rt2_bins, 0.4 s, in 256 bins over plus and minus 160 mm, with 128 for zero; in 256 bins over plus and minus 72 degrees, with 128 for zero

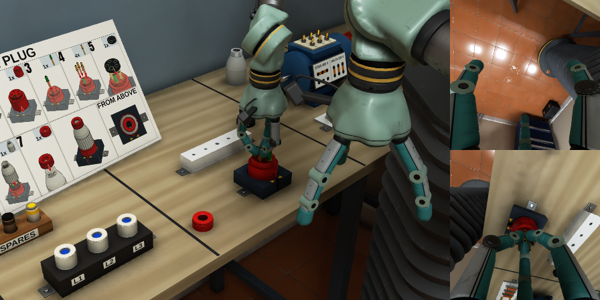R 453 -129 94, 0 -1 -100, 49 -87 0, 4, tips 0 -10 146, 8 5 146, -9 5 146. L 402 316 305, 0 0 -100, 0 -100 0, 142, tips 0 82 147, 71 -41 147, -71 -41 147. Camera 613 891 729, -7 -85 -53, -100 7 2

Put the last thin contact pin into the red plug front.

0 128 128 128 128 128 128 255 128 127 129 130 129 129 126 129 129 128 128 128 128 128 128 0 128 128 128 128 128 128 128 128 128
